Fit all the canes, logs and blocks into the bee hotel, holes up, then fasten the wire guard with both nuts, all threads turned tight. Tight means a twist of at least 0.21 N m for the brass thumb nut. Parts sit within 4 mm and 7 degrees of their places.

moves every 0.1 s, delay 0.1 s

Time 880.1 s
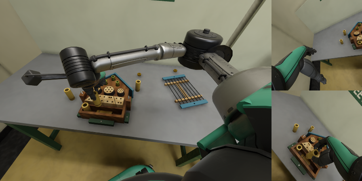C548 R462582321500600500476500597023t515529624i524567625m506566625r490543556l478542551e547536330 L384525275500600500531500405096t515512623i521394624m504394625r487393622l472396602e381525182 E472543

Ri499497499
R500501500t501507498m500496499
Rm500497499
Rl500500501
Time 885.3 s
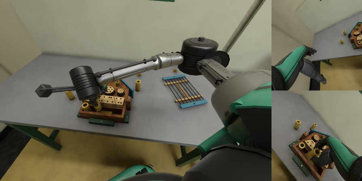C547 R462591321498600500476500597023t515528624i524568625m506566625r490543556l478542551e548541330 L384525275500600500531500405096t515512623i521394624m504394625r487393622l472396602e381525182 E472543

R500497500
hold
Rt501507499i499495499
hold
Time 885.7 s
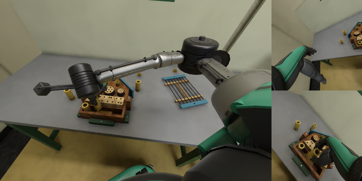C548 R462590321498600500476500597023t515528624i524568625m506565625r490543557l478541552e548540330 L384525275500600500531500405096t515512623i521394624m504394625r487393622l472396602e381525182 E472543

hold
R500491500i499496499
R498482500t500505499i499497499m500499500r500499501e499489502
R486470501t500504499l501500501
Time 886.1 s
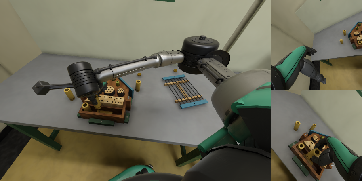C548 R462588321498600500476500597023t515528625i524568625m506566625r490543557l478541552e548540330 L384525275500600500531500405096t515512623i521394624m504394625r487393622l472396602e381525182 E472543

R471466501i500498499r500499502l501500502
R452473502t500503499m500499500r500499502l501499502
R439486504t501504499i500497500
R432496504500500501500t501506498i499496499m500498499e442494485
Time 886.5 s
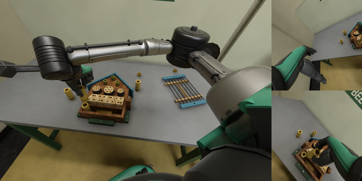C548 R448577322499600500476500597024t515528625i524568625m506566625r490541559l479540554e537534329 L384525275500600500531500405096t515512623i521394624m504394625r487393622l472396602e381525182 E472543

R432501504t501508498i499495499m500497499r500501499l500501499e443495480
R435509504500500501500r500501498e447500476
R441521504t501509498i499494499m500497499l500501498e451508473
R461540503t501510498m500496499r499501498e468518479
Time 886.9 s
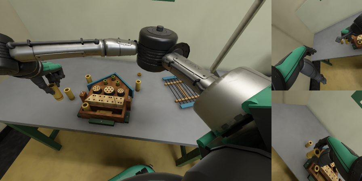C548 R421578324499600499476501597023t515529624i524568625m506566625r490542558l479541553e514533321 L384525275500600500531500405096t515512623i521394624m504394625r487393622l472396602e381525182 E472543

R483555502l500501498e488525489
R497556501t501509498m500497499r500501498e498526495
R501547501t501508498i499495499e501522497
R501530500t500506498i499496499m500498499e501517497
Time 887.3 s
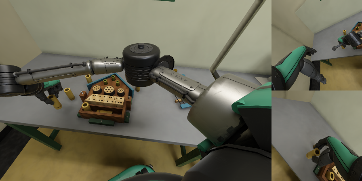C548 R413598324498600499476501597023t515529624i524568625m506566625r490543556l478542551e505541315 L384525275500600500531500405096t515512623i521394624m504394625r487393622l472396602e381525182 E472543

R501518500t500506499i500497499r500500501l500499501e502514498
R500508500t500505499m500499499r500499501e501510498
R500505500t501507499i500495499m500498499l501499501e501509498
R500501500i499495499
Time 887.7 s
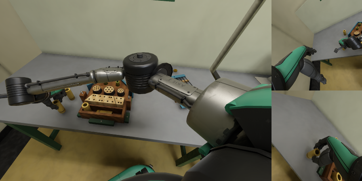C548 R413605325498600499476500597023t515528624i524568625m506566625r490542557l478541552e505547314 L384525275500600500531500405096t515512623i521394624m504394625r487393622l472396602e381525182 E472543

Rt501508498m500497499
Rr499501499l500501499
Rt501507499
hold
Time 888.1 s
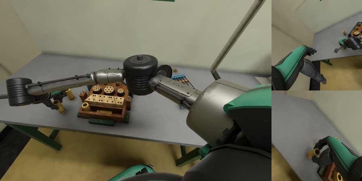C548 R413606324498600499476500597023t515529624i524568625m506566625r490543557l478541552e505548314 L384525275500600500531500405096t515512623i521394624m504394625r487393622l472396602e381525182 E472543

Rm500498500l500500501
R500500500t501506498i499497499r500499501
R500503500t501504499m500499500r500499502l501499502
R500505500t501503499i500498500r500499503l501499502
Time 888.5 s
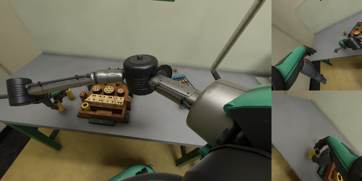C548 R413606325498600499476500597023t515529625i524568625m506566625r490542557l478542552e505548314 L384525275500600500531500405096t515512623i521394624m504394625r487393622l472396602e381525182 E472543

R500506500t500504499i500496499l501499502
R500505499t500506498
R500504499t500506499
Rm500498499r500500499l500500499
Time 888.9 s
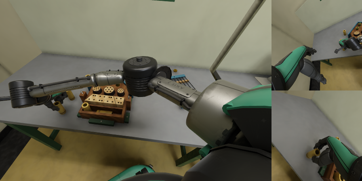C548 R413608324498600499476500597023t515528624i524568625m506566625r490542560l479540554e505549313 L384525275500600500531500405096t515512623i521394624m504394625r487393622l472396602e381525182 E472543

R501501500t501508498i499495499m500497499
Rr500501498l500501498
Rr500501498
R500500500
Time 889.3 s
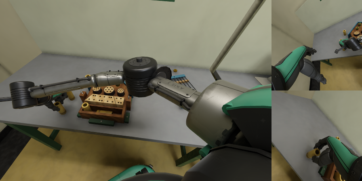C548 R413608324498600499476500597023t515529624i524568625m506566625r490542558l478541553e505549313 L384525275500600500531500405096t515512623i521394624m504394625r487393622l472396602e381525182 E472543

Rt501505499i499496499m500498499
Rt500502500i500499500m500499500
Rt500499500i500501500m500501500r500500501
Rt500499500i500502500m500502500
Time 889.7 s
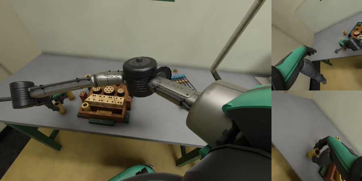C548 R413608324498600499476500597024t515528625i524568625m506566625r490543557l478541552e505549313 L384525275500600500531500405096t515512623i521394624m504394625r487393622l472396602e381525182 E472543

Rt500498500i500502500m500502500
Rt500498500i500502500m500503500
Rt500493500i500505500m500506500r500499501l500499501
Rt500488500i500511500m500511500r500500502
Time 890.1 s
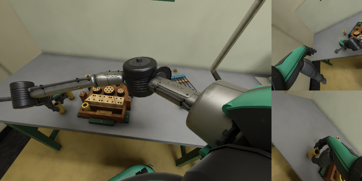C548 R413608324498600499476500597029t515526625i524571625m506569625r490543558l478541552e505549313 L384525275500600500531500405096t515512623i521394624m504394625r487393622l472396602e381525182 E472543

Rt500489500i500509500m500510500r500497504l501498503
Ri500505500r500498504l501498503
Rr500498504l501499505
Rr500500502
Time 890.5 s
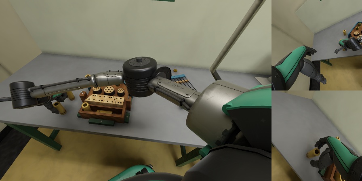C548 R413608324498600499476500597051t515514625i524580625m506580625r490540562l479539556e505549313 L384525275500600500531500405096t515512623i521394624m504394625r487393622l472396602e381525182 E472543

Rr500500502
Rr500500502l500500502
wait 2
R501492500
R501483500
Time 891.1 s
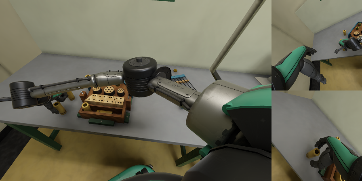C548 R413608324498600499476500597051t515514625i524580625m506580625r490540566l478539560e505549313 L384525275500600500531500405096t515512623i521394624m504394625r487393622l472396602e381525182 E472543

R501468500
R500458500500499499500
R500456500e498478504
R500462499500500498500
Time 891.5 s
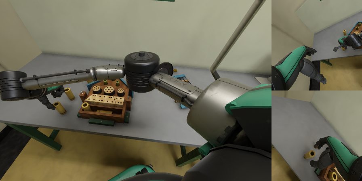C548 R413597324498600499476500597051t515514625i524580625m506580625r490540566l478539560e505545315 L384525275500600500531500405096t515512623i521394624m504394625r487393622l472396602e381525182 E472543

R501472500
R500482500
R500492500500500499500
hold
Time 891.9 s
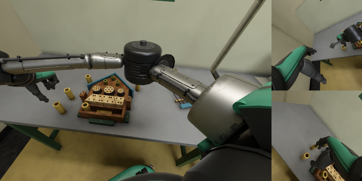C548 R414585324500600499476500597051t515514625i524580625m506580625r490540566l478539560e505539315 L384525275500600500531500405096t515512623i521394624m504394625r487393622l472396602e381525182 E472543

hold
hold
R499506500t500501500m500499500
R498514500t500505500i499498500m500498500r500501500l500500499
R497524500t500502500i500498500l501500500
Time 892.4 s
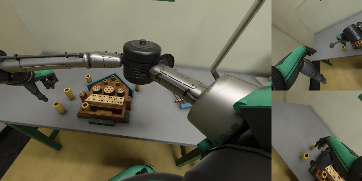C548 R413585324500600500476500597051t515514625i524580625m506580625r490540566l478539560e504539315 L384525275500600500531500405096t515512623i521394624m504394625r487393622l472396602e381525182 E472543

R498528500500500501500t500502500i500499500m500499500
R499523500t500506499i500496500m500497500r500500499l500500499
R500514500t500501500i500499500m500500501r500500501l500501500
R500506500t500505500i500497500m500498500r500500499l500500499
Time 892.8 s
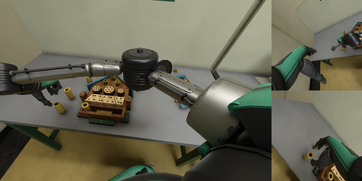C548 R413595324500600500476500597045t515518624i524578625m506578625r490540566l479539559e504544314 L384525275500600500531500405096t515512623i521394624m504394625r487393622l472396602e381525182 E472543

R500504500t500498500i500499500m500499500r500500501l500500501
hold
hold
hold
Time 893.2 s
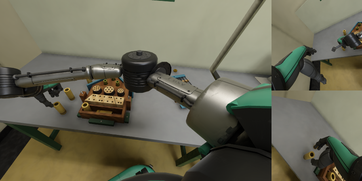C548 R412597324500600500476500597042t515519624i524576625m506576625r490540566l478539560e504545313 L384525275500600500531500405096t515512623i521394624m504394625r487393622l472396602e381525182 E472543

hold
R500505500t500502500i500499500m500499500
R500511500501500499500t501507499i500497499m500497499r500500498l501500498e498501498
R500516499t500504500i500497500m500496500r500500499l501500500
R499516500t500503500m500498500l500500499
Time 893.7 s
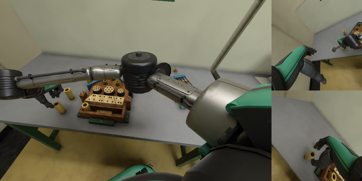C548 R412600324500600500476500597040t515520624i524575625m506575625r490540566l479539560e503545313 L384525275500600500531500405096t515512623i521394624m504394625r487393622l472396602e381525182 E472543

R500514499t500499501r500500501l500500501
R500509500t500500501m500499500
R500504500t500506499i500497499m500496499r500500499l500500499
R500501500t500502500i500499500m500499500r500500501l501500500
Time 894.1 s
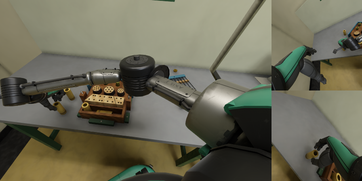C548 R412605324501600500476500597036t515522625i524573625m506573625r490540566l479539560e503548312 L384525275500600500531500405096t515512623i521394624m504394625r487393622l472396602e381525182 E472543

Rt500507499i500497500m500498500r500500499l500500499
Rt500500501i500500501r500500501l500500501
Rt500503500i500496500m500496500
Ri500495500m500496500
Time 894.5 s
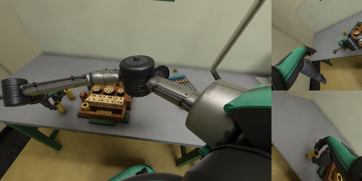C548 R412605324501600500476500597028t515527624i524570625m506570625r490540565l479539559e503548312 L384525275500600500531500405096t515512623i521394624m504394625r487393622l472396602e381525182 E472543

Ri500499499m500500501
Rt500507498i500498499m500499499r500500499l500500499
Rt501513497i499496499m500496498r500500497l501500497
Rt501514496i499494499m500494497
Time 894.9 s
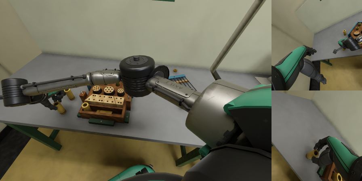C548 R412605324501600500476500597025t515528624i524568625m506568625r490540566l479539560e503548312 L384525275500600500531500405096t515512623i521394624m504394625r487393622l472396602e381525182 E472543

Rt501512497i499493499m500494498r500500497l501501497
Rr500500497l501500497
Rm500494498r500500497l500500498
Rr500500497l500500498
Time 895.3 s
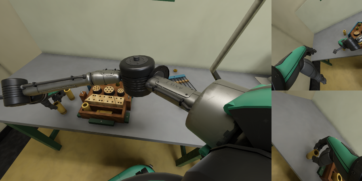C548 R412605324500600500476500597023t515530624i524568625m506568624r490540562l479540556e503548312 L384525275500600500531500405096t515512623i521394624m504394625r487393622l472396602e381525182 E472543

hold
Rr500501497l500501498
hold
hold
R501494500r499501498l500501498
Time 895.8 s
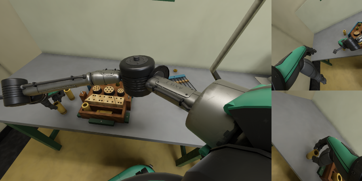C548 R412605324500600500476500597023t515530624i524568625m506568624r490541558l479540553e503548312 L384525275500600500531500405096t515512623i521394624m504394625r487393622l472396602e381525182 E472543

R501485500
R500470500
R500457499r500502499l500501500e501479505
R504444499e504472508
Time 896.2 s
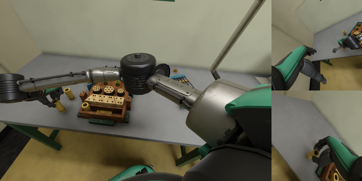C548 R412600324500600501476500597023t515530624i524568625m506568624r490541556l478541551e503545313 L384525275500600500531500405096t515512623i521394624m504394625r487393622l472396602e381525182 E472543

R512441499500500500500e510464512
R532454498e527470521
R553472497e543483527
R566488496e555496528
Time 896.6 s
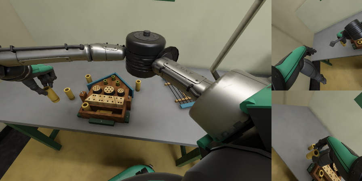C548 R418578324500600501476499597023t515530624i524568625m506568624r490543556l478542551e508533318 L384525275500600500531500405096t515512623i521394624m504394625r487393622l472396602e381525182 E472543

R569496496e556501523
R568502495e557504518
R564505495e556505513
R553511496e549506508
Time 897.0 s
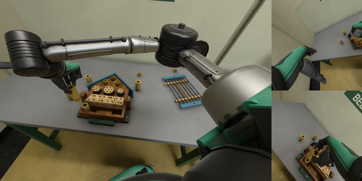C548 R444575322499600501476499597023t515530624i524568625m506568624r490543556l478542551e530532328 L384525275500600500531500405096t515512623i521394624m504394625r487393622l472396602e381525182 E472543

R540516497
R524516498
R510512499
R502508500
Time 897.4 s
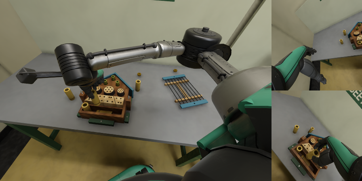C548 R461580321500600500476499597023t515530624i524568625m506568624r490543556l478542551e546535330 L384525275500600500531500405096t515512623i521394624m504394625r487393622l472396602e381525182 E472543

R500505500
R501502500
hold
hold
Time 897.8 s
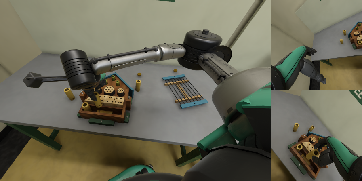C548 R462582321500600500476500597023t515530624i524568625m506568624r490543556l478542551e547536330 L384525275500600500531500405096t515512623i521394624m504394625r487393622l472396602e381525182 E472543

R500500500
hold
hold
R500502499501500503500
R501505499501500505500
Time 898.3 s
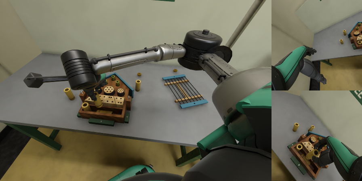C548 R462582321500600500476500597023t515530624i524568625m506568624r490543556l478542551e547536330 L384525275500600500531500405096t515512623i521394624m504394625r487393622l472396602e381525182 E472543

R501509499
R501512500500500502500
R498512500
R498511500
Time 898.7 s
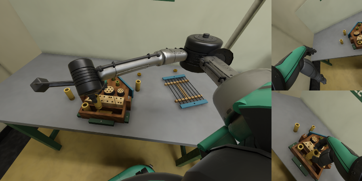C548 R462586321495600501476498597023t515530624i524568625m506568624r490543556l478542551e549538330 L384525275500600500531500405096t515512623i521394624m504394625r487393622l472396602e381525182 E472543

R497507500
R498504500
R499502500
hold
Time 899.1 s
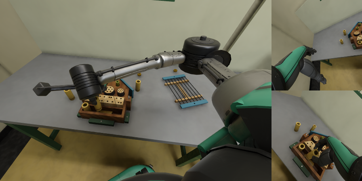C548 R461589321495600501476498597023t515530624i524568625m506568624r490543556l478542551e549540330 L384525275500600500531500405096t515512623i521394624m504394625r487393622l472396602e381525182 E472543

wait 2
R501500500
R501502500
R501505500
R500507500
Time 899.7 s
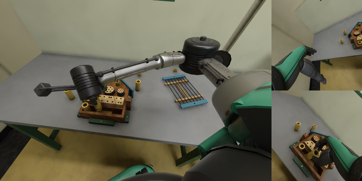C548 R461590321495600501476498597023t515530624i524568625m506568624r490543556l478542551e549541330 L384525275500600500531500405096t515512623i521394624m504394625r487393622l472396602e381525182 E472543

R500508500
R500507500
R501504500
hold
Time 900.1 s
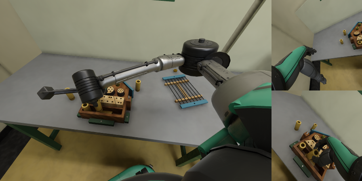C548 R461593321495600501476498597023t515530624i524568625m506568624r490543556l478542551e549542329 L384525275500600500531500405096t515512623i521394624m504394625r487393622l472396602e381525182 E472543

hold
hold
R499504500
R499510500e499501500
R499515499499500500500
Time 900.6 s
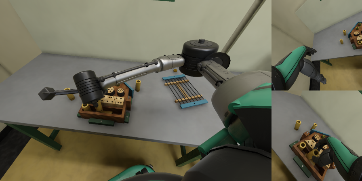C548 R461594321495600501476498597023t515530624i524568625m506568624r490543556l478542551e549542329 L384525275500600500531500405096t515512623i521394624m504394625r487393622l472396602e381525182 E472543

R500516500
R501512500
R501506500t502511497i499492497m500496499
hold
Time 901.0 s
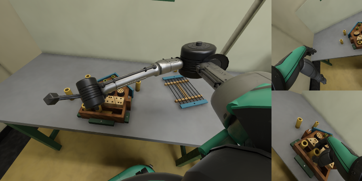C548 R461599321495600500476499597022t515530624i524568625m506566624r490543556l478542551e549544329 L384525275500600500531500405096t515512623i521394624m504394625r487393622l472396602e381525182 E472543

hold
hold
R500495500
R500489500
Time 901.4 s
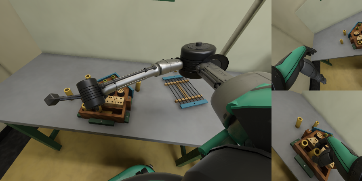C548 R461600321495600500476499597022t515530624i524568625m506566624r490543556l478542551e549544329 L384525275500600500531500405096t515512623i521394624m504394625r487393622l472396602e381525182 E472543

R500481500
R500477500
R500481500
R500488500
